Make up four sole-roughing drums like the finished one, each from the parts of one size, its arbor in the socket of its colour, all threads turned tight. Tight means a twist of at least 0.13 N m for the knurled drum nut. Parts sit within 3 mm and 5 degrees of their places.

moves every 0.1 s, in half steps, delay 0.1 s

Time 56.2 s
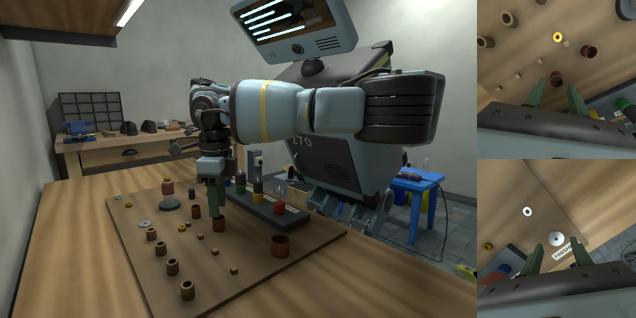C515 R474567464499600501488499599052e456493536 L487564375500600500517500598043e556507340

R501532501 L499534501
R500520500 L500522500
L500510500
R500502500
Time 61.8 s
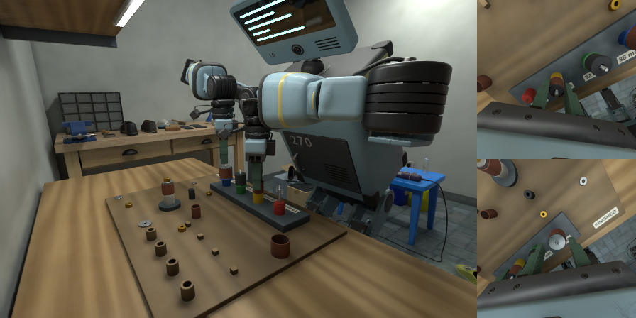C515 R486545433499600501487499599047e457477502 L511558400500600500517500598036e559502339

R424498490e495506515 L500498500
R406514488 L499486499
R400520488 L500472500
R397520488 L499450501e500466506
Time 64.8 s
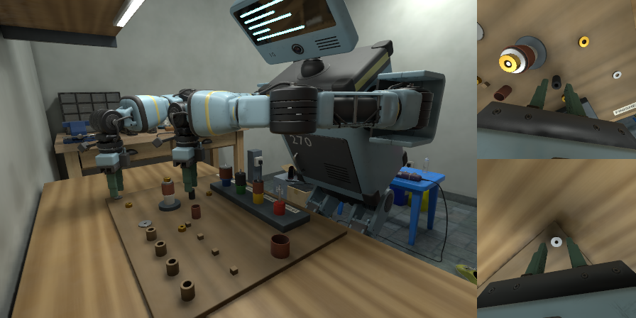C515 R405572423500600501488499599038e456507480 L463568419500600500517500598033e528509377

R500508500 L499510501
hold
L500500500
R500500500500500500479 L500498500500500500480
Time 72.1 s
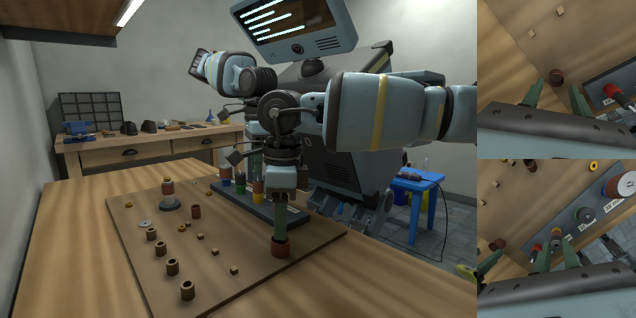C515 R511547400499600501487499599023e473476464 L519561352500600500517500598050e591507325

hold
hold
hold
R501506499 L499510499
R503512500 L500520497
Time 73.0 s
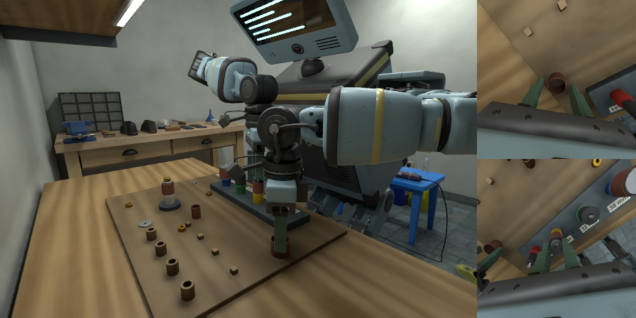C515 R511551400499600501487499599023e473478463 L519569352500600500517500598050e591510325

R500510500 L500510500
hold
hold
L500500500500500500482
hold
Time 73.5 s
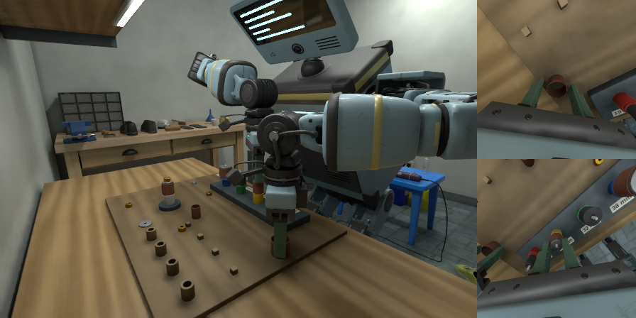C515 R511553400499600500487499599023e473479463 L519570352500600500517500598050e591510325

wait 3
L500500500500500500495
hold
hold
R500500500500500500511
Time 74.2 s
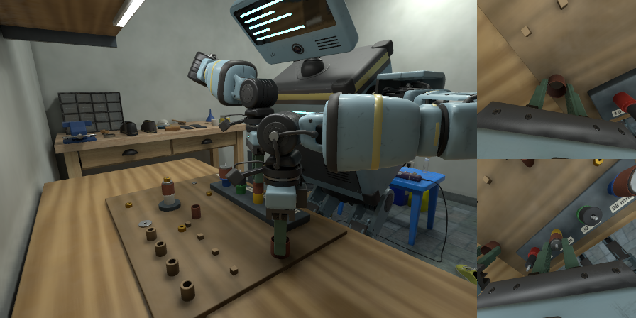C515 R511552400499600501487499599023e473479463 L519570352500600500517500598035e591510325

hold
hold
hold
R500492500
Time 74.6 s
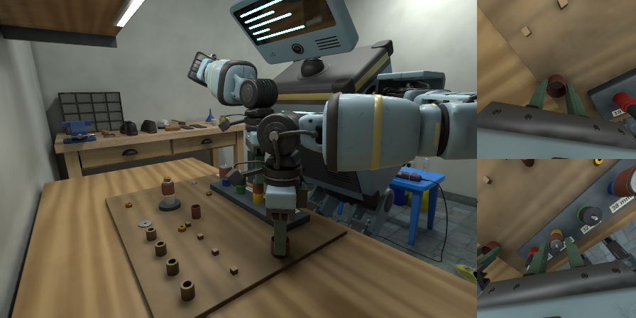C515 R511552400499600501487499599034e473479463 L519570352500600500517500598035e591510325

R500480500
R494468497 L500492500
R485458495 L500480500
R463464491500500500511 L500456500
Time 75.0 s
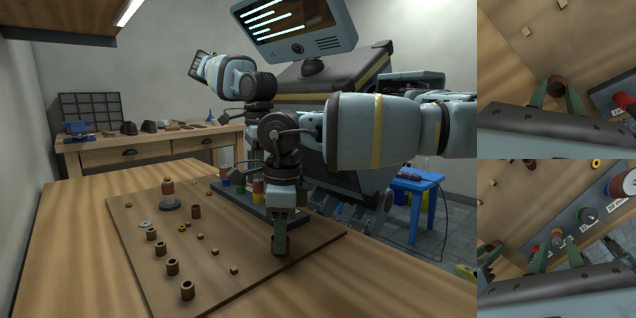C515 R510546400499600500487499599034e473476465 L519568352500600500517500598035e591510325

R437488483 L500426500
R416510478 L497412508
R404520475 L494420522e487458504
R399522475e486524505 L486438546
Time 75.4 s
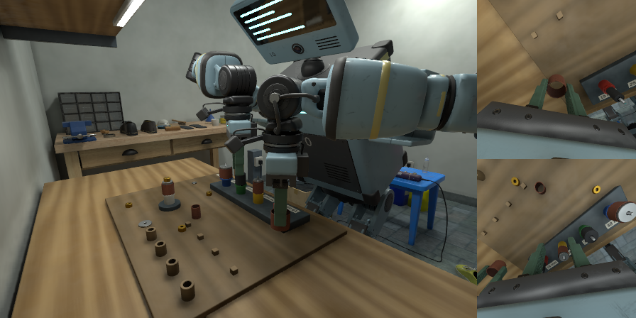C515 R493546395500600501487499599045e469480467 L518552354500600500517500599035e590502326

R399522475 L478462576
R399520472 L471476597
R399524472 L468486605
R399522472 L466484607
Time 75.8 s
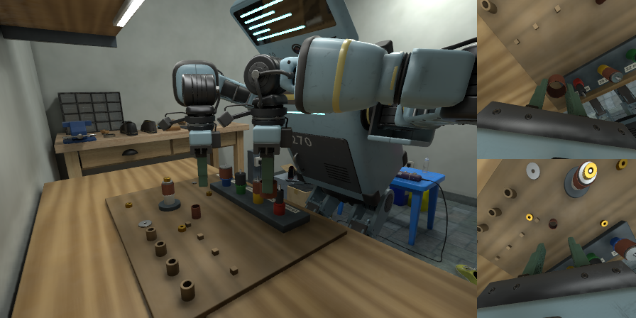C515 R472551390500600501487499599045e467487466 L512545372500600499517500599035e576498330

R400520473500500503500 L469484607
R403520474 L471484605e425478543
R410520475 L471486597e430478548
R420524477 L471486594e432482551
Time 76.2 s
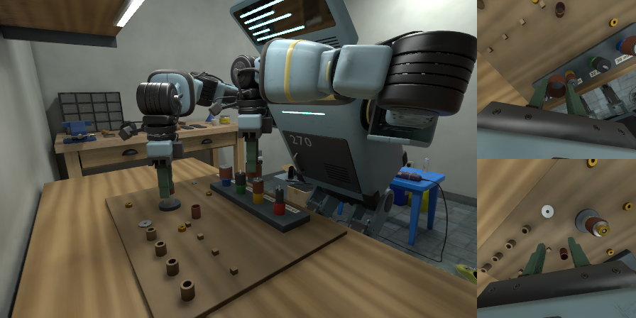C515 R451556385500600501488499599045e470496459 L506542395500600499517500599035e560493340

R440532483 L472486596e432480559
R461540488 L474492591
R482536492 L478508573
R494524494 L485522548
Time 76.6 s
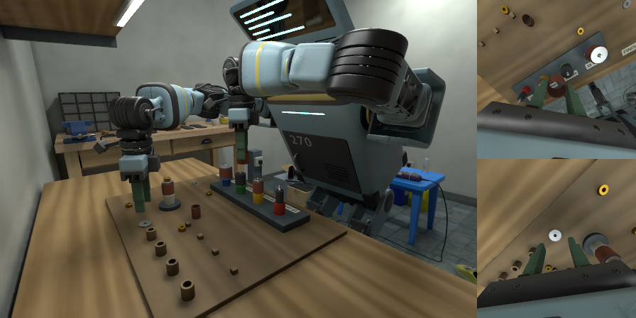C515 R442564383500600501488499599045e475504451 L501541413500600499517500598035e547491352

L494530522
L498524507
L500512503
L500504500
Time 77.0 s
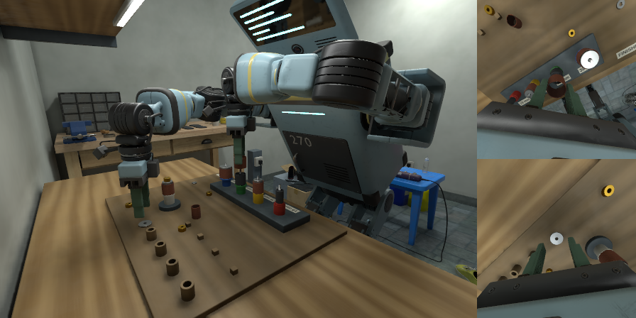C515 R442565382500600501488499599045e475505451 L500546416500600500517500599035e544493354

hold
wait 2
R501508501 L500506500
R501520501 L500514500
R500532500 L500522500
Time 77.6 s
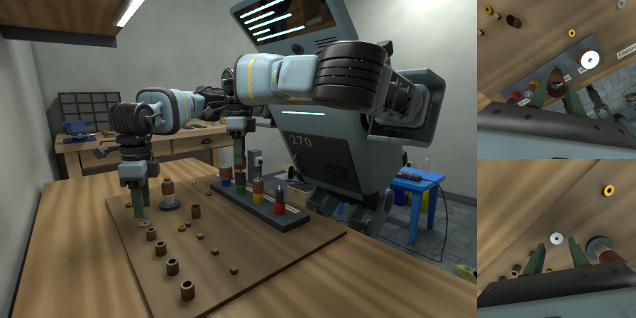C515 R442566382499600501488499599045e475506451 L500547416500600500517500599035e544494353

R500538500 L499524499
R500532500 L501522499
R500520500 L500514500
L500510500
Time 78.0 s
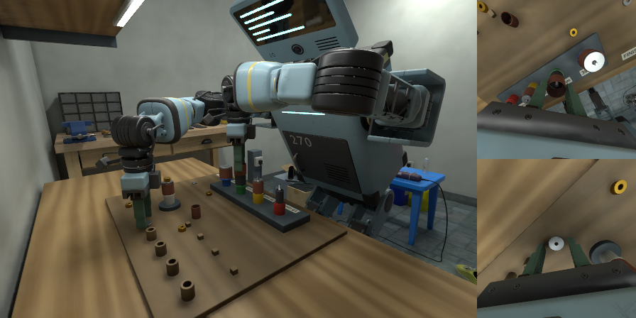C515 R442573382500600501488499599045e475509451 L500551416500600500517500599035e544497353

R500502500
hold
hold
R499500499500500500480
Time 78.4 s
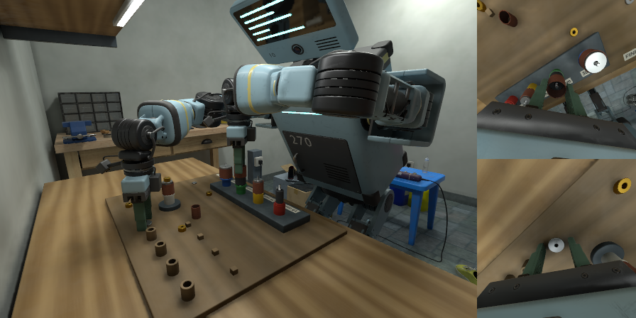C515 R442574382500600501488499599045e475509451 L500552416500600500517500599035e544497353

hold
R500500500
hold
hold
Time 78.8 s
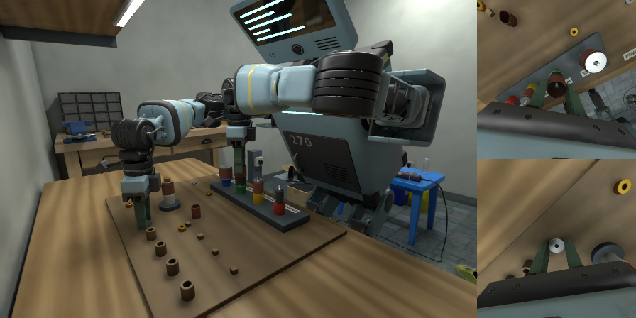C515 R442574382500600501488499599029e475510451 L500552416500600500517500599035e544497353

R500500500500500500493
R500500500500500500504
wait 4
R500488500 L500514500
R501472501 L500526500
R501448504 L500530500
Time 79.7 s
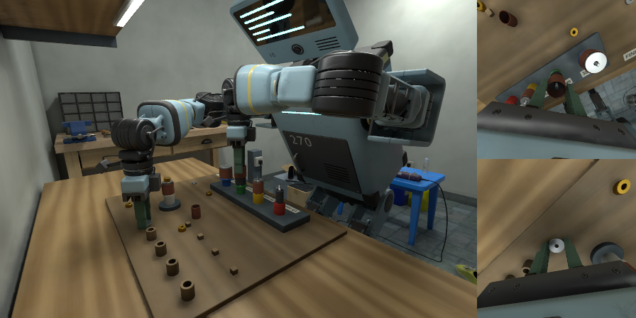C515 R442572382499600501488499599029e475508451 L500554416500600500517500599035e544499353

R501432513 L500524500
R499420531 L500514500
R499420551 L500506500500500500511
R497422564 Le501496499
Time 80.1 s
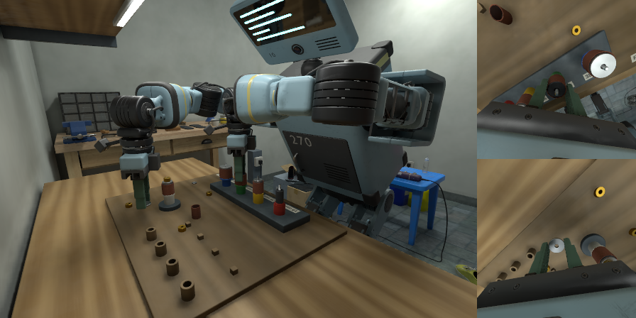C515 R442557387499600501488499599029e468496461 L500558416500600500517500598035e544501353

R500424566 L499498501
R500424566 L500484500
R501428562e481450567 L500468500
R500440555e489456555 L497448497
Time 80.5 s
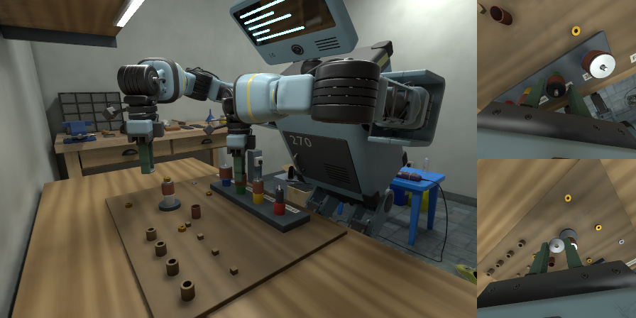C515 R441540401499600500487500599029e462485477 L500556416500600500517500598046e544498353

R499454545 L492436491500500500491
R499480534 L475454474
R499502525501500499500 L453484456
R498518513 L435512438e502510496
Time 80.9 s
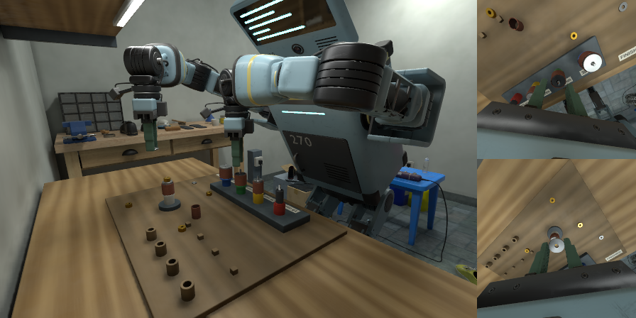C515 R442533410499600500487500599029e460481485 L496546413500600500517500598037e545495353

R498520504 L423526427e496520498
R500514500 L420530424e493522504
L423532427e484524512
L436542439e483528514
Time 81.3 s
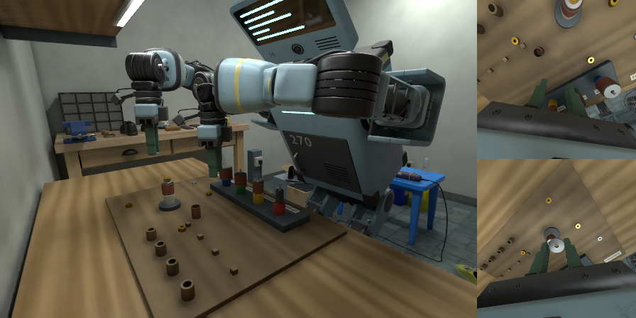C515 R441536411499600501487499599029e459482485 L480551397501600500517500599037e543499354

L453548456e490528510
L475542477e494520506
L492532494
L497518500
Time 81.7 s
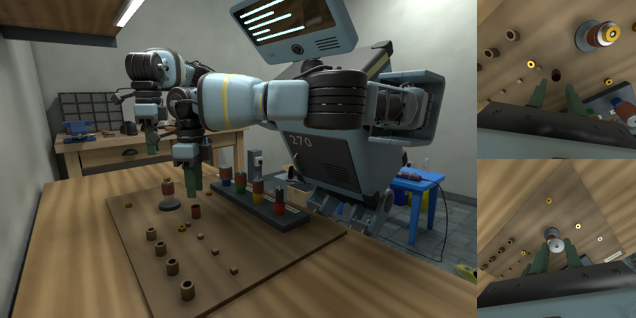C515 R441536411499600501487499599029e459482485 L471560389501600500517500598037e541504356

hold
L500500500
hold
hold
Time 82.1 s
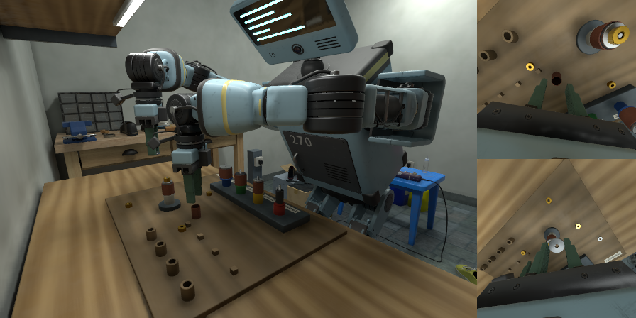C515 R441536411499600501487499599029e459482485 L471561389500600500517500598037e540504356

L500508500
L500520500
L501532499
L501540499
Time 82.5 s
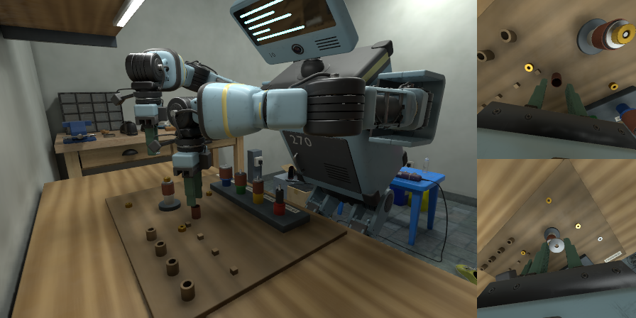C515 R441536411499600501487499599029e459482485 L471565389500600500517500598037e540506356

L501534501
L500522500
hold
L500502500
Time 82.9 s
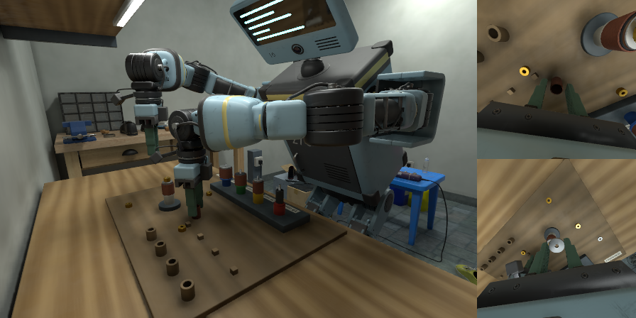C515 R441536411499600501487499599029e459482485 L472570389500600500517500598037e540509356

L500500500501500501482
hold
L500500500
hold
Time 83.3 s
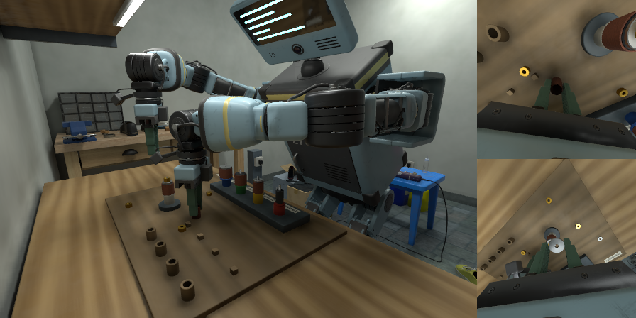C515 R441536411499600501487499599029e459482485 L471570389500600500517500598022e541510355

hold
L500500500500500500495
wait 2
L500486500
R503500500 L503470500
R513500502 L521450499
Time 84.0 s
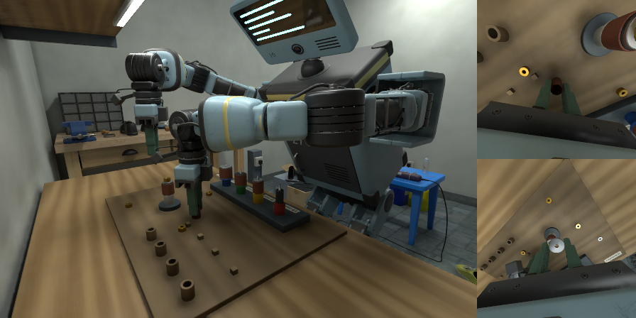C515 R441536411499600501487499599029e459482485 L471568389500600500517500598022e541508355

R527502502 L545440495e530460468
R551504504 L571442490
R573504507 L592450490
R589506509 L601456490
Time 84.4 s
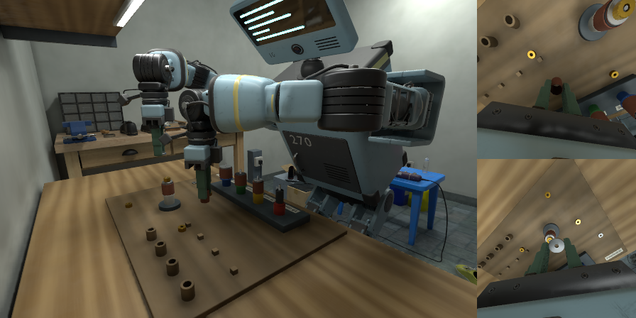C515 R449536412499600501487499599029e459480488 L483557388499600500517500598022e551501346

R599508511 L602456488
R602508511 L602456488500500497500e573472455
R602508511e511478497 L601456490
R603508510 L598458490
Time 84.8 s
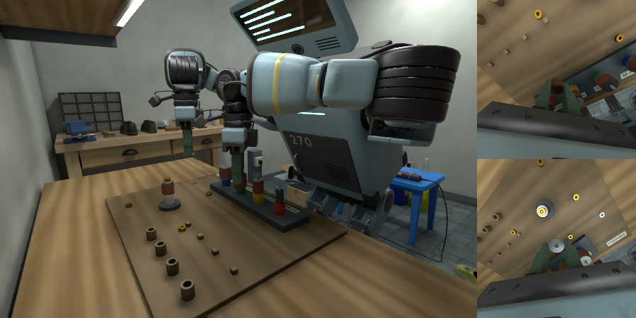C515 R470538414499600501487499599029e461476489 L504547386499600500517500598022e566495336

R603506510 L589466489
R599508511500500497500 L570488492
R589512509 L548510496
R568526507 L526522498
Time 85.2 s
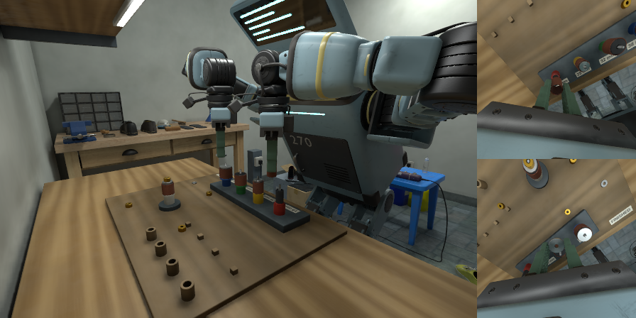C515 R492539416499600501487499599029e464473485 L521542384500600500517500599022e578494330

R544534505 L507524499
R521534502 L500516500
R506524500
R500514500
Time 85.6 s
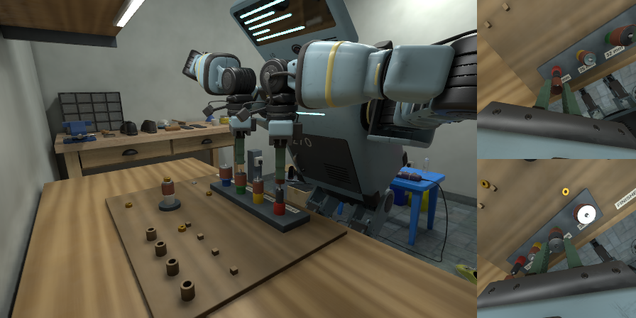C515 R500546417500600501488499599029e464475482 L523546383500600500517500598022e578496330

hold
hold
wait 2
R500510500 L500506500
R500522500e499502499 L500514500
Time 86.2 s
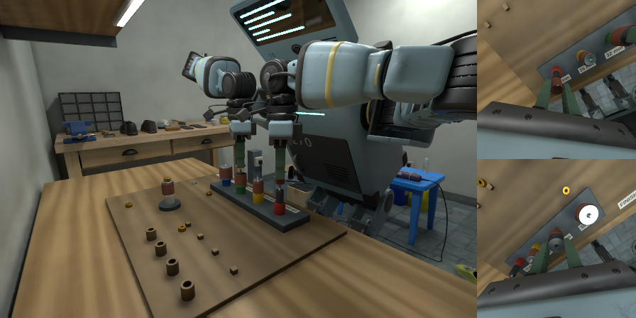C515 R500547417500600501487499599029e464475481 L523546383500600500517500598022e578496330

R500526500 L500522500
R500522500 L500524500
R499516501 L500522500
L500516500
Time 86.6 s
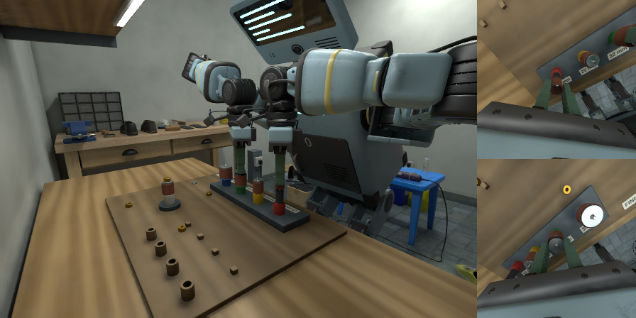C515 R500552417500600501487499599029e464477480 L523550383500600500517500599022e578499329

R500500500 L500508500
hold
hold
hold
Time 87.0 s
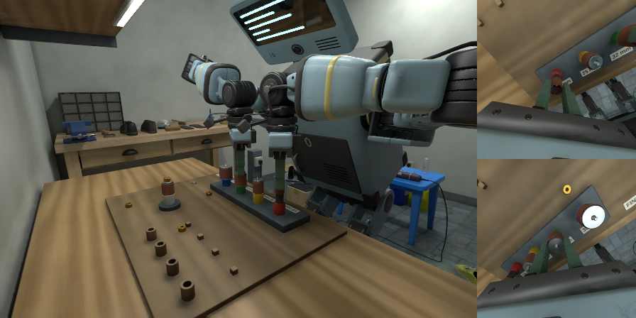C515 R500553417500600501487499599029e464477480 L523552383500600500517500598022e578500329

R500500500500500500512 L500514500
R500496500 L500528500
R500486500 L500532500
R496472498500498500500 L500524500e501502499
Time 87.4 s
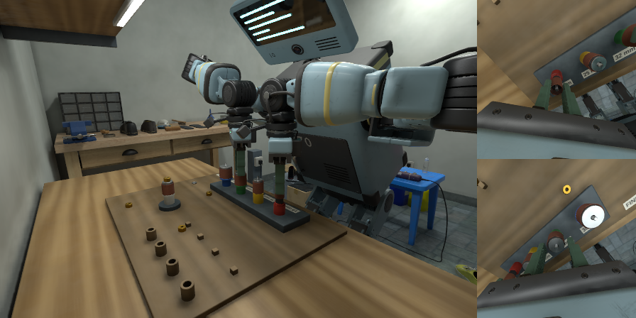C515 R500551417500600501487499599041e464476481 L523556383500600500517500598022e578502329

R484458498500484500500 L501514501
R468454495500470500491 L500504500499500501511
R438470493500464500500
R408492488500464500500 L499498499
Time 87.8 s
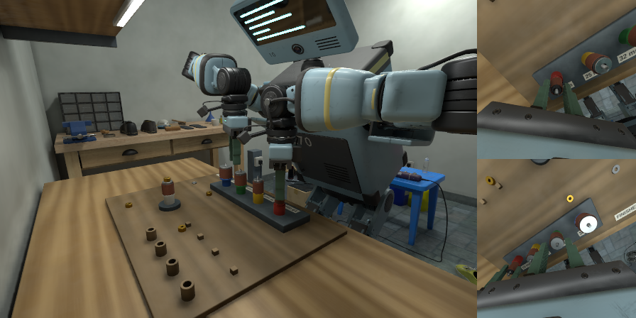C515 R492543416499600500470499595032e462475485 L523558384500600500517500598033e578502329

R394504487500462500500 L500486500
R390506486501462501500 L499468501
R390506486501462501500 L497446503500498500500
R390508486500462500500 L491432508501494499500
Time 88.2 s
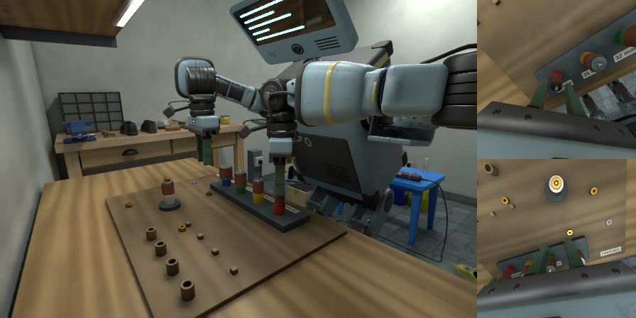C515 R470544413500600501445499584032e458483488 L523552384500600500517500599033e578499330

R387506486499460501500e492526500 L471446525501488499500
R389506487500460503500e497518489 L448472544500482500500
R389506485501460501500 L431492561500476500500
R389506485501462501500 L418504570500470500500
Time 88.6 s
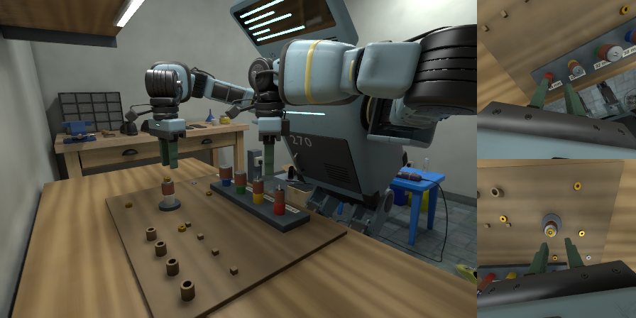C515 R445546410500600500423499564032e457488486 L513544392500600500504500600033e566493336

R391508485499462501500 L413510574500464500500e405488568
R397510485499462501500 L413508574500462500500
R420526488500462503500 L413506574500462500500
R446544490500464503500 L413508574500464503500
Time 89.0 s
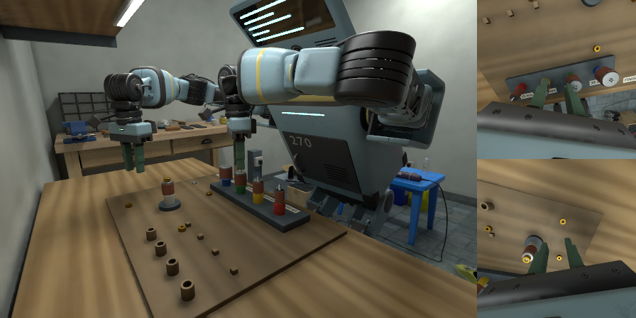C515 R424549408500600500409500541032e459495477 L495546408501600500477500597033e547492352

R472562494501476501500 L415510573500468503500
R490568496499490501500 L419512569501470501500e441502583
R500554497499496501500 L434528555501476501500
R500534500 L454546538500484503500
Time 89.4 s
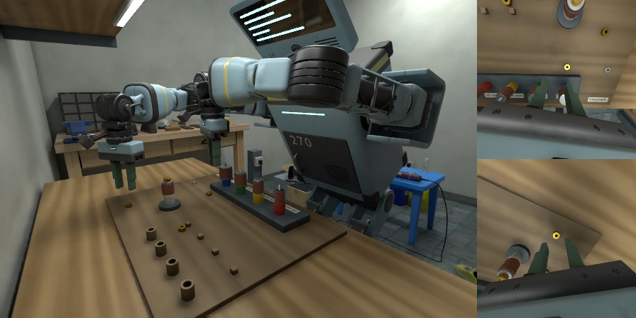C515 R420562407499600500405500531032e459502474 L478549422501600500457500590033e534493369

L477566519500492500500
R501504499 L491570503
L499558499
L500534500500500503500
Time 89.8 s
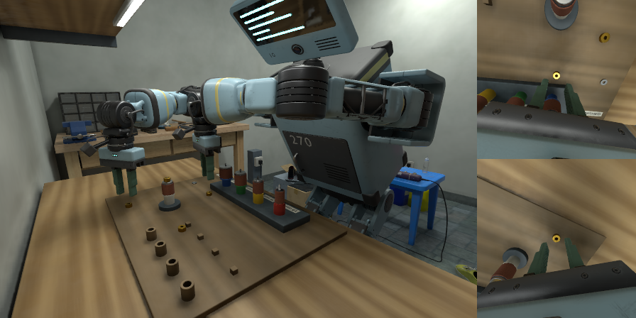C515 R421564407499600500405499530032e459503474 L475562425501600500453500588033e531501372

L500516500
hold
hold
hold
hold
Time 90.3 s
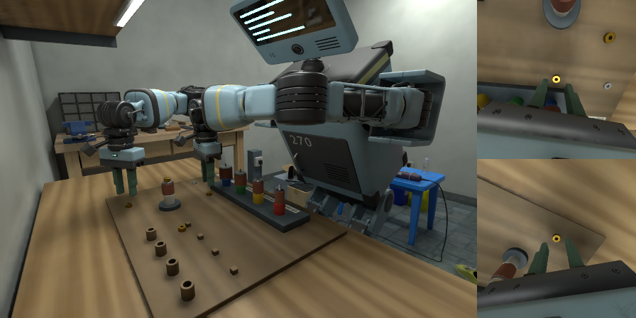C515 R421564407499600500405499531032e459503474 L475564425500600500453500588033e531502372

R500510500 L500508500
R499520501 L501520499
R499532501 L501532499e497510503
R497538500 L499538499
R500534500 L497532500
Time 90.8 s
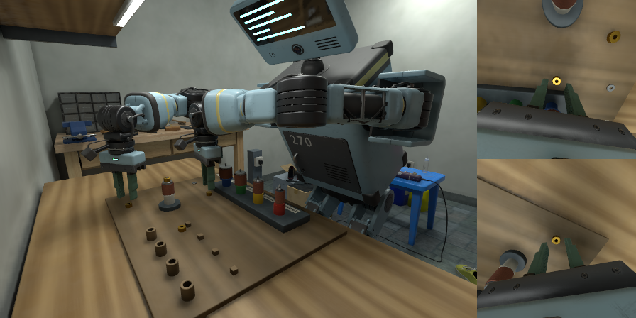C515 R420569407499600500405499531032e459506474 L475569425500600500453500588033e531505372

R501524499 L500524500
hold
R500502500
hold
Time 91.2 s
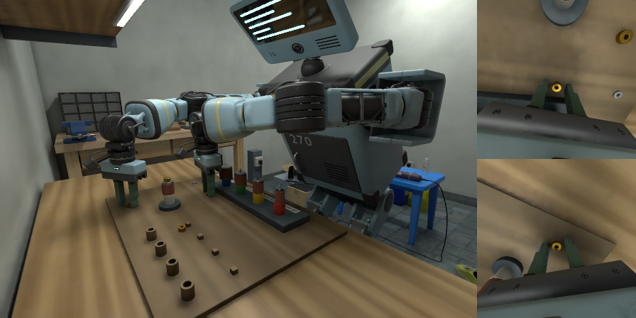C515 R421573407499600500405499531032e459508474 L475573425500600500453500588033e530506372

R500500500500500500477 L500500500500500500477
R500500500
hold
hold
